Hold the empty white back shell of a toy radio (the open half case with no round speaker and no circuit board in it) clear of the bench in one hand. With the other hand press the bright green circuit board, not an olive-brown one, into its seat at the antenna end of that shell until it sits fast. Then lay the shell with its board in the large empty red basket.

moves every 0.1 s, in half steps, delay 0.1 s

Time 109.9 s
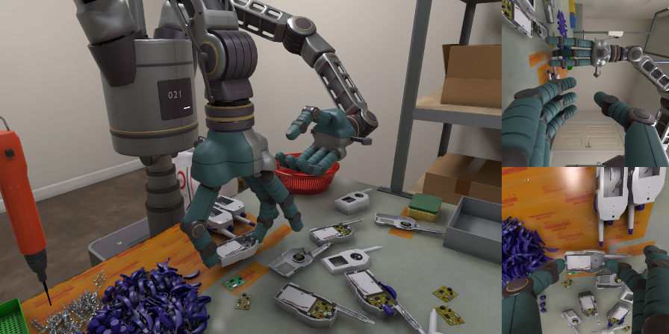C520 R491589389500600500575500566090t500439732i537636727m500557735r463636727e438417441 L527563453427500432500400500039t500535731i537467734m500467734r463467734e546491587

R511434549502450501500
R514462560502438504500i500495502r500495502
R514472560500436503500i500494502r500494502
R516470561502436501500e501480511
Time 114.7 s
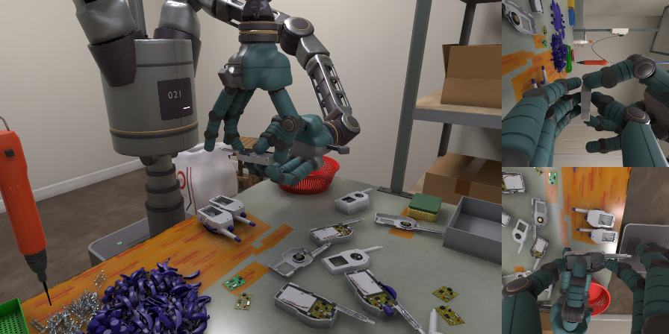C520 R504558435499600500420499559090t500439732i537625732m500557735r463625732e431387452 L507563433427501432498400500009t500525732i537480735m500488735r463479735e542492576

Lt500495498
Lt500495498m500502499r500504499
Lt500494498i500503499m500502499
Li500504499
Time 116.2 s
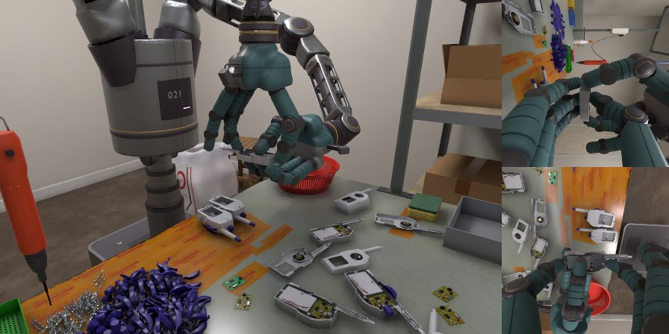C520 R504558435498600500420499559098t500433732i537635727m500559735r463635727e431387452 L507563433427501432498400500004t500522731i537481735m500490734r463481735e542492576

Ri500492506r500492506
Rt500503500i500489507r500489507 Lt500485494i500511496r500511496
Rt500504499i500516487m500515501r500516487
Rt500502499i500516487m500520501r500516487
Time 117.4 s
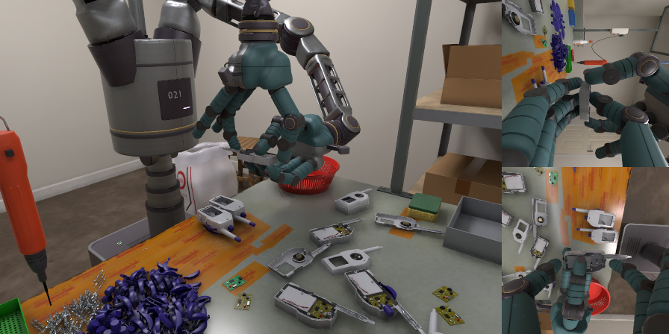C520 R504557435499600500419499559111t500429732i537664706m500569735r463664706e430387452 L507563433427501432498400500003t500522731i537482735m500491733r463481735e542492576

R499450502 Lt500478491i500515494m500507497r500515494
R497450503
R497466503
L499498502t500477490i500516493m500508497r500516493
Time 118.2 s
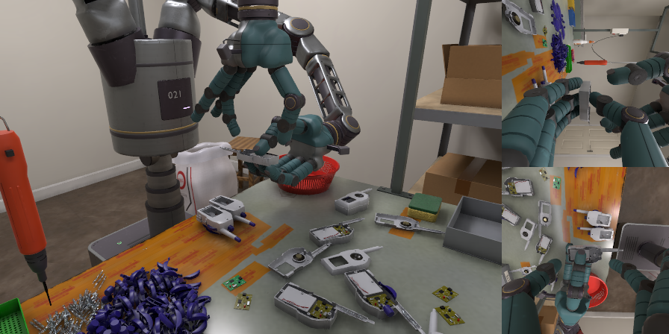C520 R504547435499600500419499559111t500429732i537664706m500568735r463664706e426381453 L507564433427501432498400500003t500521731i537482734m500491733r463481735e542493576

R494464492498504499500t500512500m500488500 L499496502
R479474469500514500500t500512500m500488500 L497494503501500498500
R466496447500524500500t500512500m500488500 L497494503503500497500
R461516432500528500500t500512494m500488493
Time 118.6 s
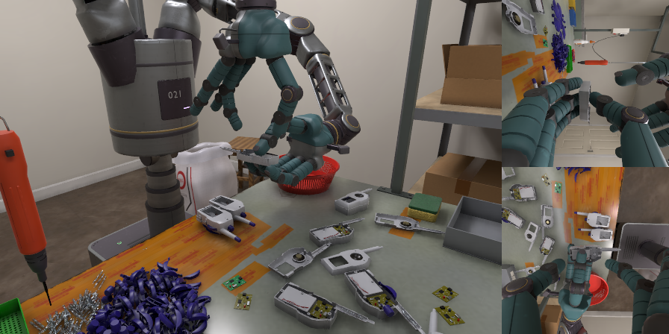C520 R502542433499600500422499563089t500440732i537664706m500557735r463664706e423378454 L506563434427502432498400500003t500521731i537482734m500491733r463481735e542492576

R462526431501528498500t500512487m500488486 L500496500503500500500
R464530435500528500500t500511483m500489480 L497498500503500500500
R464528435500530500500t500511482m500489484 L497496500503500497500
R465528436498530499500t500510488m500491491 L497494503
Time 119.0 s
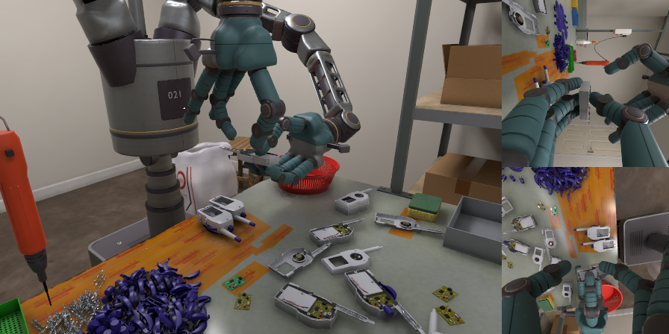C520 R494547418499600501437498578056t500456720i537664706m500540720r463664706e419382448 L507564433427504432497400497003t500521731i537482734m500491733r463481735e543490577

R467530434497530497500m500497497
R470534437497532500500m500498499 L500496503501500498500
R473536437497536500500t500496508i500498502m500496498r500498502 L499496502503500497500
R477536438497538500500t500490509i500499500m500499499r500499500
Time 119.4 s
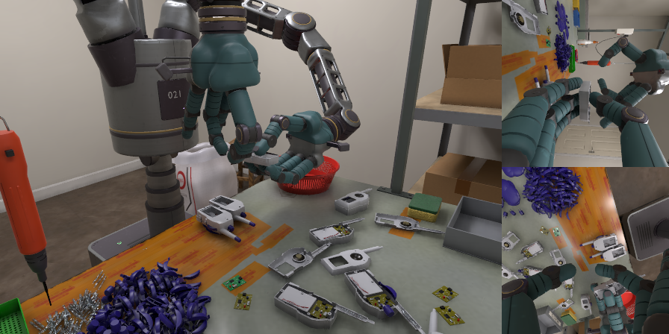C520 R487555404499600502458498591037t500467707i537664706m500533711r463664706e418389443 L507563433427506432495400496003t500521731i537482734m500491733r463481735e544488577

R480538438496538499500t500499499 L497496503501502498500
R486542440496540499500i500501499m500501501r500501499 L499496504501502498500
R492544445497542497500t500504495 L500494503501500498500
R499544452496544499500t500503498i500504496r500504496 L500496503503500497500
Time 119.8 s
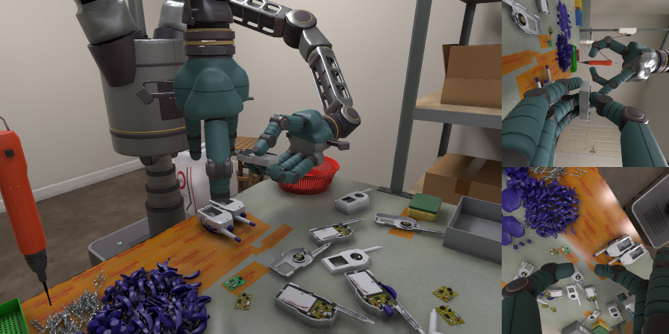C520 R483564390499600502487498599040t500463709i537658712m500531710r463658712e419399438 L506563433427509432493400495003t500521731i537482734m500491733r463481735e545486577

R505542457496544499500t500502500i500505495r500505495 L500496503i500517493m500507498r500517493
R516542466496542499500i500506495r500506495e541556498 L499494502501500498500
R519542472496542499500i500504496r500504496 L497496503503500500500
R527542478496542499500i500504496r500504496
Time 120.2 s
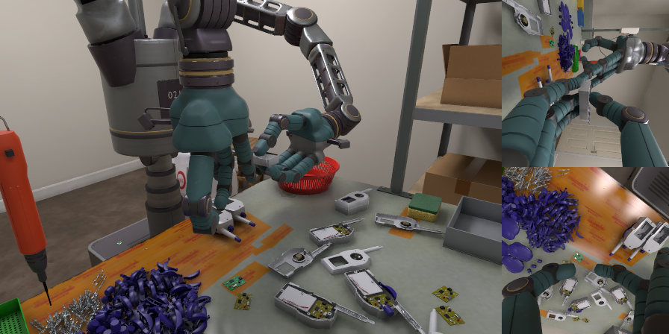C520 R484575380500600502520498598038t500465708i537660710m500532711r463660710e424411435 L507563433427511432492401493002t500521731i537482735m500491734r463481735e546484577

R527546481496540499500 L500496503501500498500
R526556485497534500500 L500494503503500497500
R522564490497528500500
R514564496496516499500 L499496502501502498500
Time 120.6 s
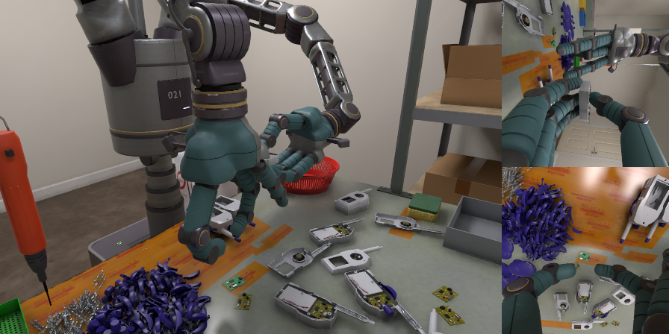C520 R489586375500600502549498587037t500466708i537664707m500532711r463664707e431424435 L507563433428513432491401491002t500521731i537482735m500491734r463481735e546482578

R504556501 L499496502
R500538503
R499522504 L499494504501500498500
R499508504
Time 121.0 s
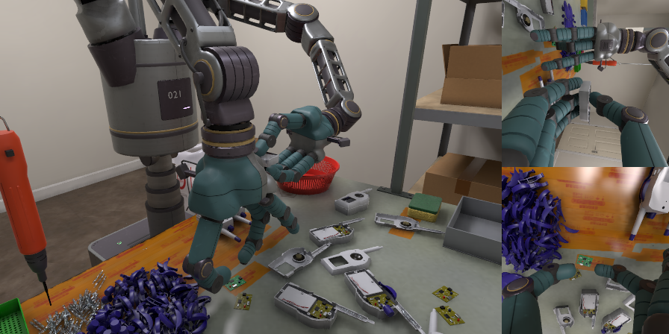C520 R491599374500600501555499583037t500466708i537664707m500532711r463664707e434436435 L507563433427514433490401490002t500521731i537482735m500491734r463481735e546481577

hold
R500496503
hold
R500496503
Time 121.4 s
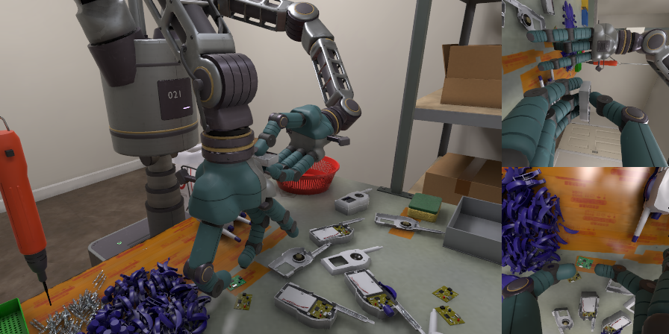C520 R491600374500600500555500583037t500466708i537664707m500532711r463664707e434436435 L507563433427515433489401489002t500521731i537482735m500491734r463481735e547480577

hold
R499498502
R499502502499500502500
R499506504
R500508506 Li500518492m500506498r500518492
R497504503
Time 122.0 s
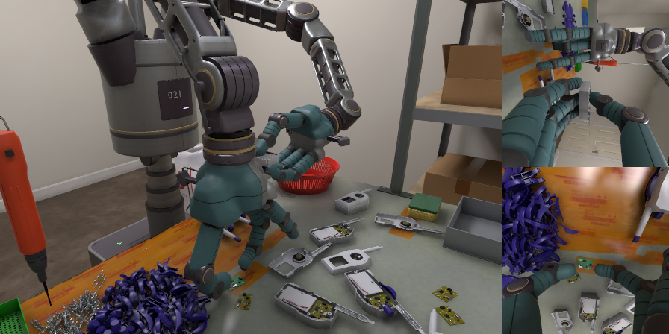C520 R491602374500600500555500584037t500466708i537664707m500532711r463664707e435438435 L507563433427515433489401489002t500521731i537482735m500491734r463481735e547480577

R499502502
R499502502
R500502503
R499502502
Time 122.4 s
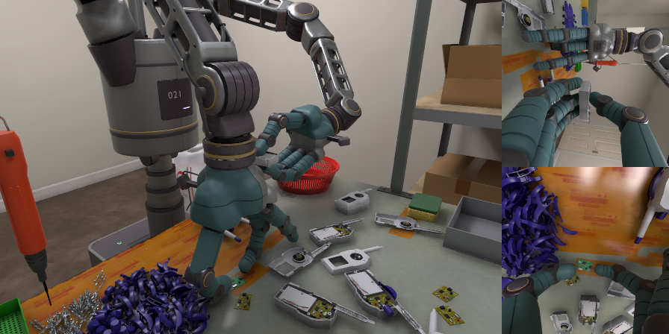C520 R491603374500600500555500584037t500466708i537664707m500532711r463664707e435439435 L507563433427515433489401489002t500521731i537482734m500491734r463481735e547480577

R499502502
R497502503
R500502503
R499496502
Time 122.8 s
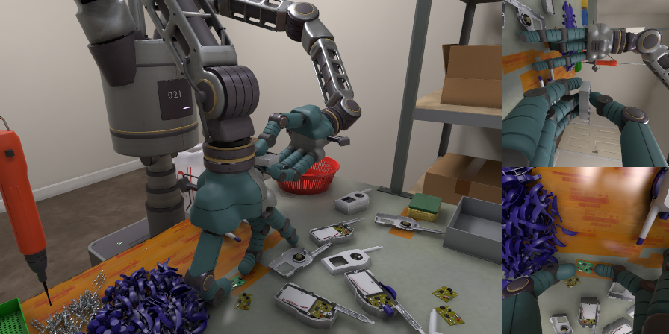C520 R491605374500600500555500583037t500466708i537664707m500531711r463664707e435440435 L507563433427515433489401489002t500521731i537482734m500491734r463481735e547480577

hold
R500496503
hold
hold
hold
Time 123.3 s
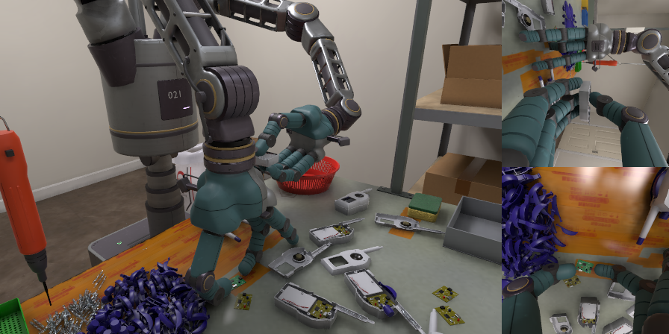C520 R491605374500600500555500584037t500466708i537664707m500531711r463664707e435440435 L507563433427515433489401489002t500521731i537482734m500491734r463481735e547480577

Rt500502500m500498500
Rt500507500m500493500
Rt500500499m500499500
R497498503t500502499i500496504m500497499r500496504
Rt500502499i500490508m500496498r500490508
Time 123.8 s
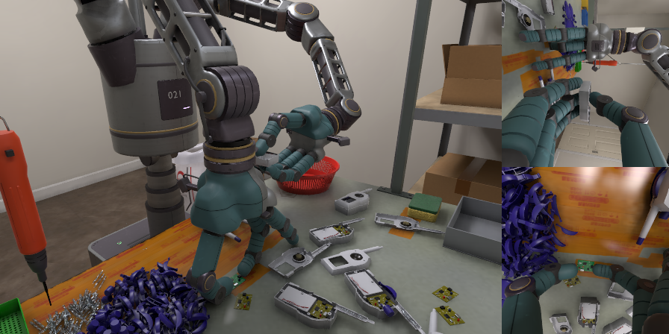C520 R491605374500600500555500584029t500469708i537664707m500527711r463664707e435440435 L507563433427515433489401489002t500521731i537482734m500491734r463481735e547480577

R499498502i500490508r500490508
Ri500490508r500490508
Rt500503499i500490508m500497499r500490508
Ri500490507r500490507 Lt500478491m500505499r500519492
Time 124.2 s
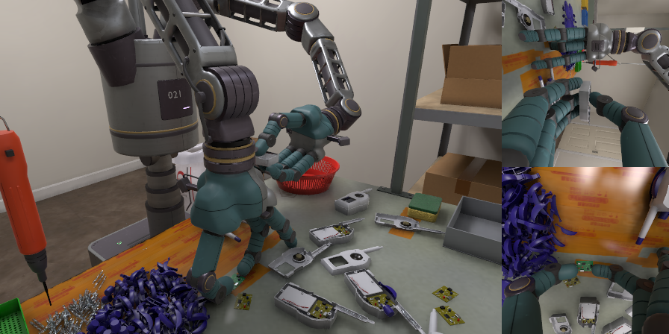C520 R491605374500600501555499584027t500470708i537656713m500525709r463656713e435441435 L507563434427515433489401490002t500521731i537482734m500491734r463481735e547480577

Ri500490507r500490507
Rt500503499i500489507r500489507
R496502502i500489507r500489507
Ri500489507m500496499r500489507
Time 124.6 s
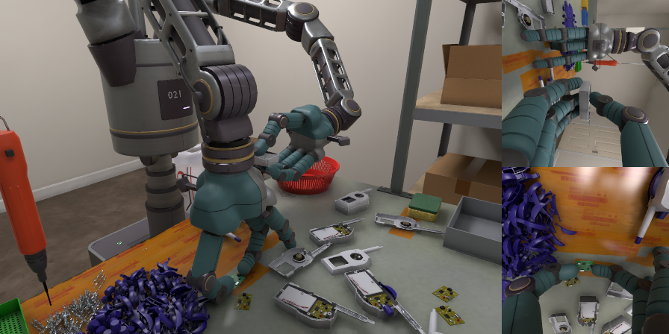C520 R491604374501600502555498584027t500470708i537650718m500526710r463650718e434441434 L507563434427515433489401490002t500522731i537482734m500491734r463482735e547480577

Ri500489507r500489507
R497496500495500503500
R499484502497500503500t500503499i500489507r500489507
R499472502497500503500i500489506r500489506
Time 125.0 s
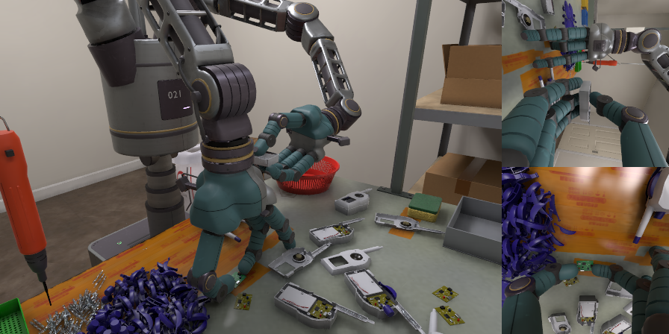C520 R492603374502600503555497584027t500470708i537644722m500526710r463644722e433440434 L507563433427515433489401490002t500522731i537482734m500491734r463482735e547480577

R499462504
R500444503i500495502r500495502
R500428506499502502500
R501416514500518500500
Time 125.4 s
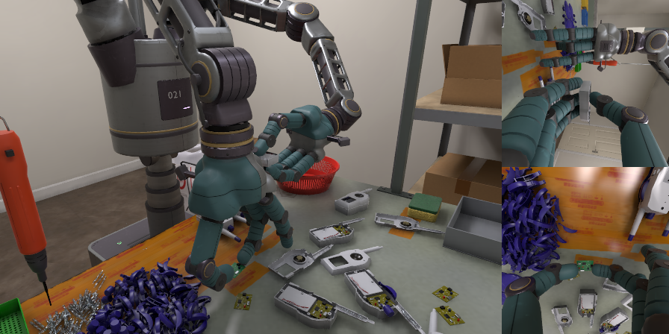C520 R491597374501600502555498584027t500471708i537633728m500526710r463632728e433433434 L507563433427515433489401490002t500522731i537482734m500491734r463482735e547480577

R499416528502536501500
R500432540502554501500
R501454548502564501500
R503470552503568503500
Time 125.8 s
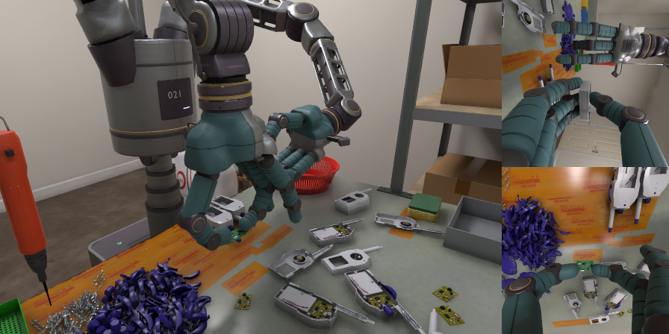C520 R492581379503600500574498568027t500471708i537631728m500526710r463631729e433415438 L506563433427515433490401490002t500522731i537482734m500491734r463482735e547480577

R503472552503566503500
R503470552502566504500
R502468549502566504500e543470548
R503470552503566503500e543474548
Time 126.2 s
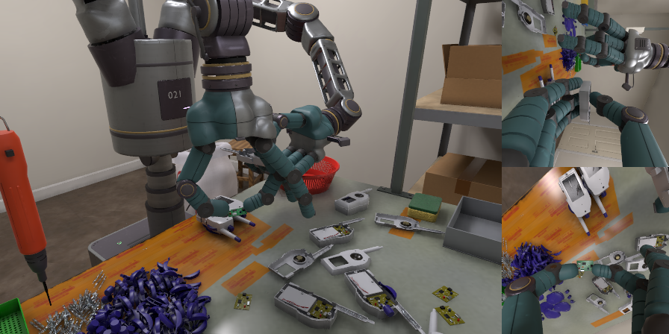C520 R492575390503600499598498522027t500471708i537631728m500526710r463631729e439404447 L507563433427515433490401490002t500522731i537482734m500491734r463482735e547480577

R501470551502566501500
R501470551503566503500
R501470551503566503500
R501472551503566503500 Li500519491m500504498r500519491
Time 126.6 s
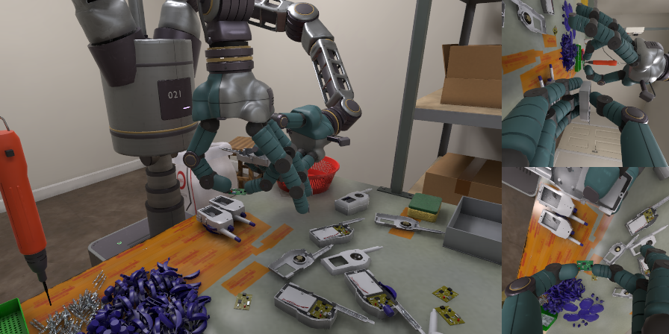C520 R493569400502600498595497470027t500471708i537631728m500526710r463631729e446395458 L507563434427515433490401490002t500522731i537482734m500491734r463482735e547480577

R503472552503564503500
R504472551502564504500
R502470549502566504500
R501472551502566501500
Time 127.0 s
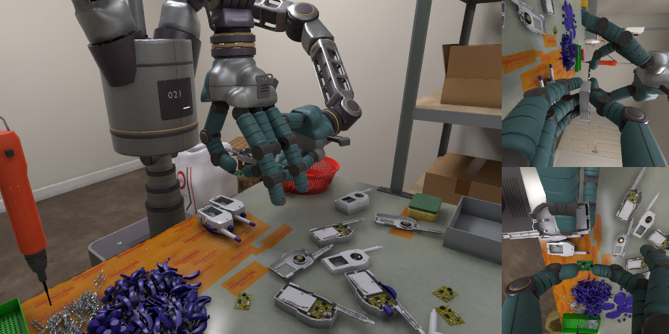C520 R493563411501600498569498427027t500471708i537631728m500526710r463631729e452388470 L507563434427515433490401490003t500522731i537482734m500491733r463482734e547480577

R501472551502566501500
R501472551502566501500e534492561
R502472549503564503500e534494561
R502472549504564501500e530494560
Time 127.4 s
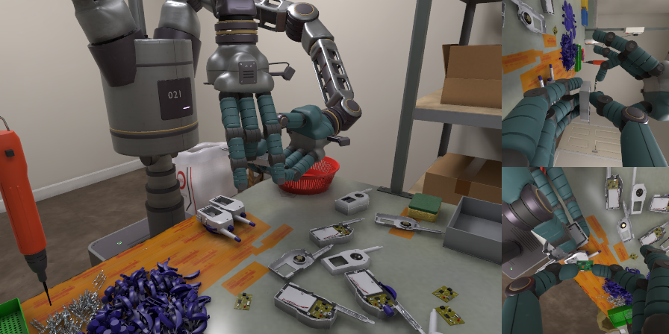C520 R494558421500600498523498403027t500471708i537631728m500526710r463631729e457382483 L507563434427515433490401490003t500522731i537482734m500491733r463482734e547480577

R502472549503566500500e529494562
R501472551502566501500e527496563
R501472551502564501500 Lm500503499
R501486545502558501500
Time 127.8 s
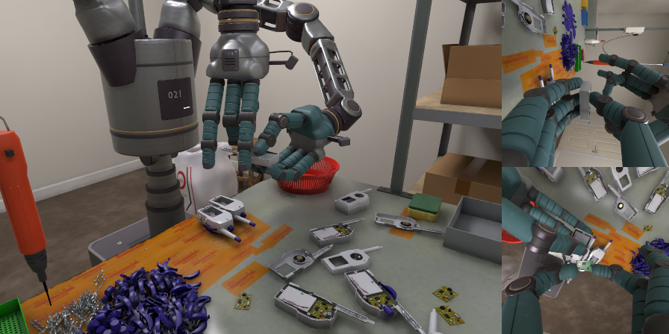C520 R495552432500600499472499404027t500471708i537631728m500526710r463631729e462378497 L507563434427515433490401490003t500522731i537482734m500491733r463482734e546480577

R500504537502548501500
R497520521502528501500
R498528509502510501500
R497522500
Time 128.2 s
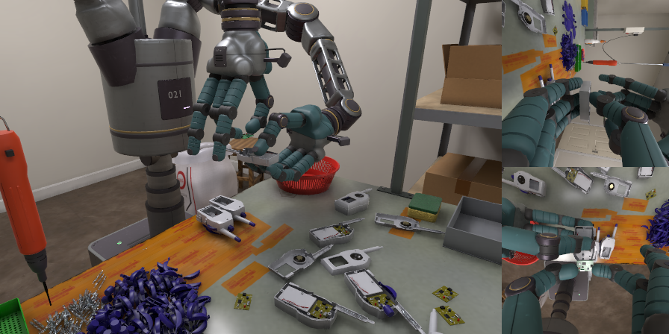C520 R495552440499600500440499420027t500471708i537631728m500526710r463631729e466379506 L507563434427515433490401490003t500522731i537482734m500491733r463482734e546480577

R498508499
hold
R497496503500498497500
hold
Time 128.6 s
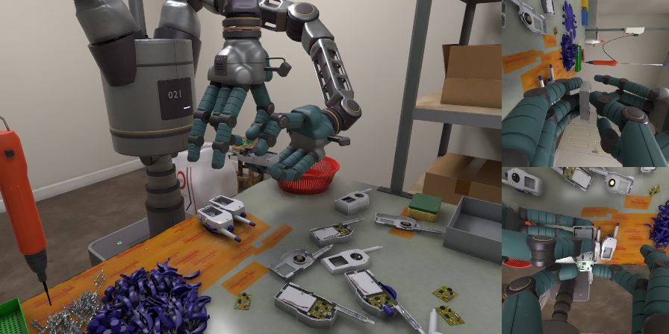C520 R495556440499600500439499421027t500471708i537631728m500526710r463631729e467381505 L507563434427515433489401490003t500522731i537482734m500491733r463482734e547480577

hold
hold
hold
R497496500
R496496499
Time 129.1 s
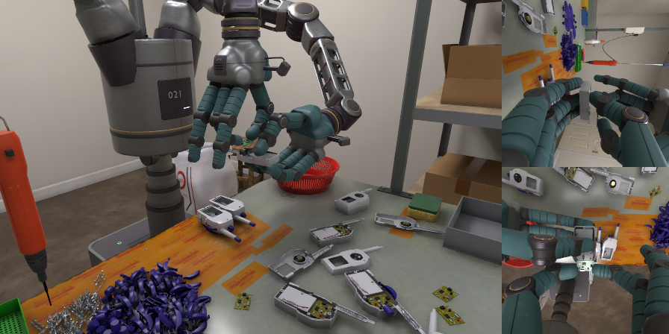C520 R495556440500600500440500420027t500471708i537631728m500526710r463631729e467381504 L507563434427515433489401490003t500522731i537482734m500491733r463482734e547480577

hold
hold
hold
R504504495501502498500
R508510491503502497500
